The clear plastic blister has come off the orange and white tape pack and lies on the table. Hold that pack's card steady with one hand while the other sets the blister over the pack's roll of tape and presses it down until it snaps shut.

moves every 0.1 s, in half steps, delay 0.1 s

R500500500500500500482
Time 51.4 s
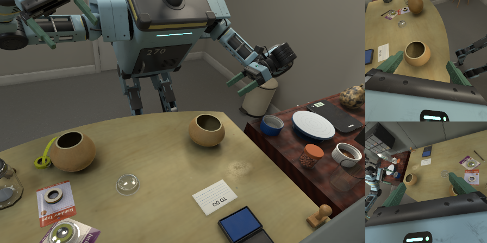C540 R441559393572559462438528427110e364587446 L560615439425560472487529595110e608626517

R505512495501500502500
R514532487503502505500
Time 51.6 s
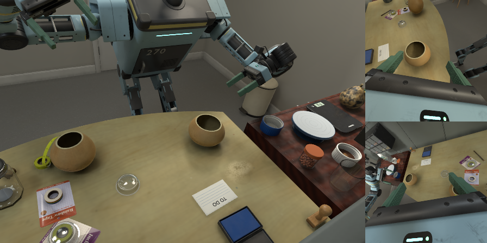C540 R441560393572559462438528427110e364587446 L560615439425560472487529595110e608626517

R522554477504504507500
R531574467506506510500
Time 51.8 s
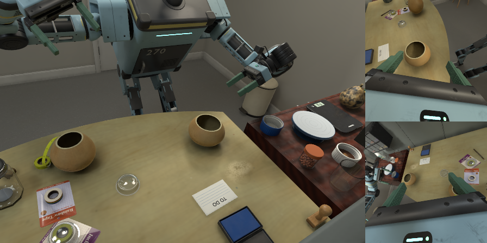C540 R443564391570561462437528428101e364587446 L560615439425560472487529595110e608626517

R535584461507506512500
R535586459507506514500
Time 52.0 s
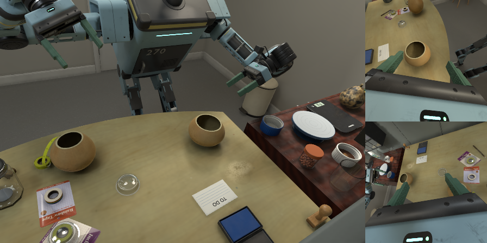C540 R447573387566565463434527430092e364587446 L560615439425560472487529595110e608626517

R535586459509506515500
R535586459509506515500
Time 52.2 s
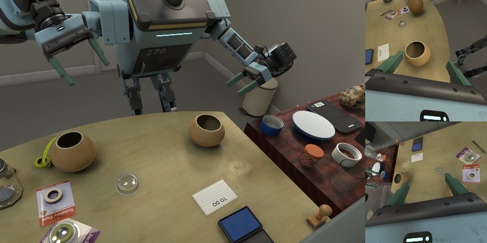C540 R451583383562570463431525432092e364584446 L560615439425560472487529595110e608626517

R534586457509508515500
R531586458509508515500
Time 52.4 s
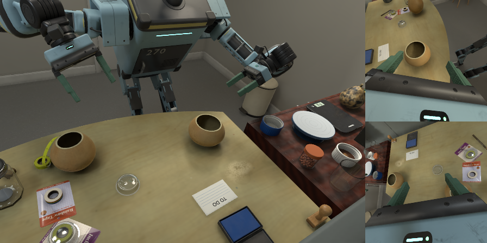C540 R455592378557574465428523434092e365575445 L560615439425560472487529595110e608626517

R531584458508508517500e552430464
R534584457508508517500
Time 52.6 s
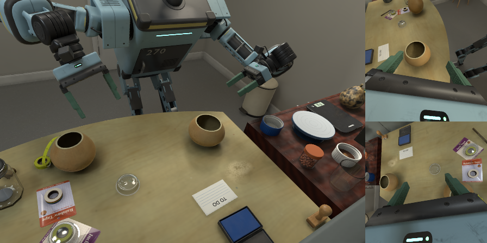C540 R459602374551579466425521437092e370565443 L560615439425560472487529595110e608626517

R535584459510508519500
R533584459512510519500
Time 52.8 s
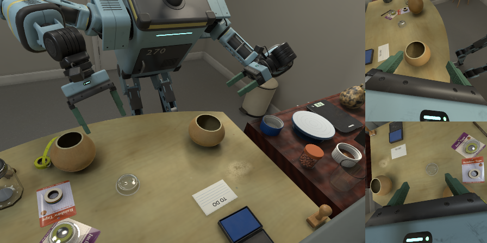C540 R463612369545583468422518440092e377559438 L560615439425560472487529595110e608626517

R533584459511510521500
R533584461513510524500
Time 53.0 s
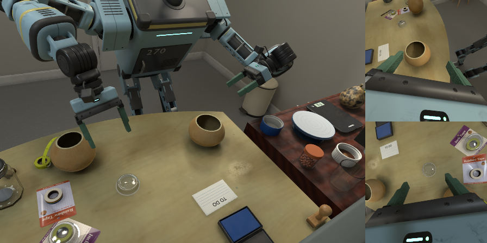C540 R467622365537588470419515444092e387554432 L560615439425560472487529595110e608626517

R532582465515512524500
R530578470514512526500e604518448
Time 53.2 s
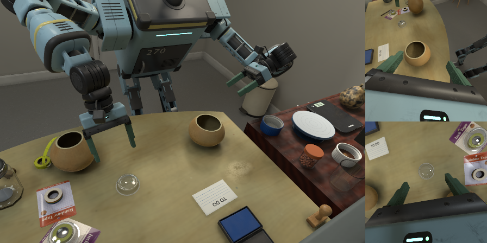C540 R470631361527593474416510447092e399552425 L560615439425560472487529595110e608626517

R524564477513510524500e581532458
R516544485510508517500e553534470
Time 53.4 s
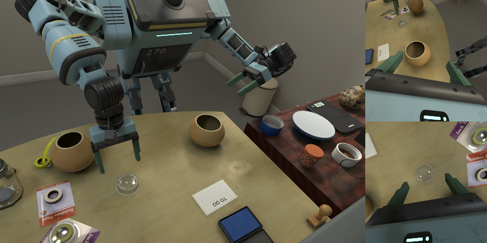C540 R474640358517596479413504451092e410554420 L560615439425560472487529595110e608626517

R508522494506506510500e527526482
R502508499501502504500
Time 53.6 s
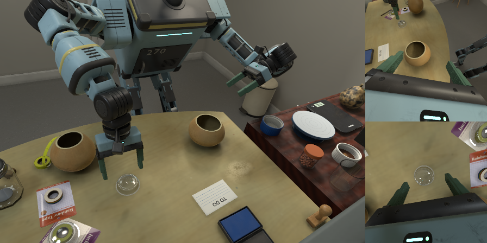C540 R475644357511598482411501454092e417558416 L560615439425560472487529595110e608626517

hold
hold
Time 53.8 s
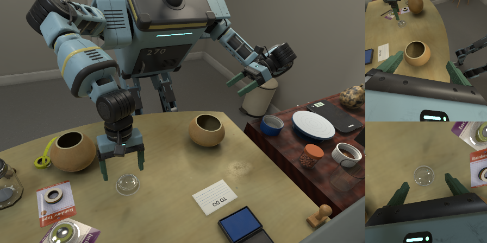C540 R475645357509598482411500454092e418559415 L560615439425560472487529595110e608626517

R500504500
R506524501e500520492
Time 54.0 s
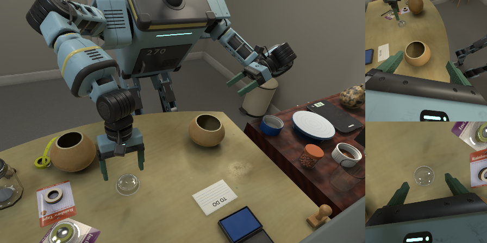C540 R476645357510598481411500454092e418559415 L560615439425560472487529595110e608626517

R512544503e503532488
R512550501e505534489
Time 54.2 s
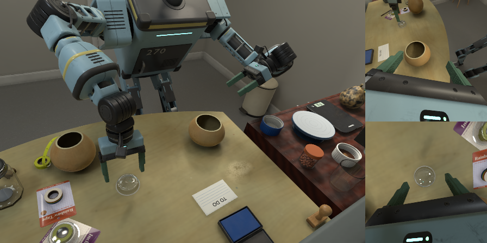C540 R477648357510598482411500454092e418561415 L560615439425560472487529595110e608626517

R510546501e507536487
R507536498e504530491
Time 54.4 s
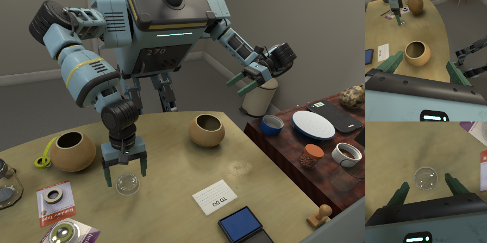C540 R478654357510598482411500454092e419565413 L560615439425560472487529595110e608626517

R505528497
R503516497
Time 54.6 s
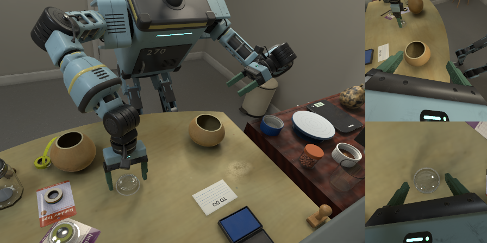C540 R478657357510598482411500454092e419568412 L560615439425560472487529595110e608626517

hold
hold
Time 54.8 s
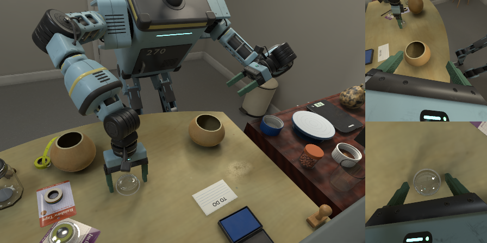C540 R479659357510598482411500454092e420569412 L560615439425560472487529595110e608626517

R500500502500500500460
R500500500500500500460
R500500500500500500460
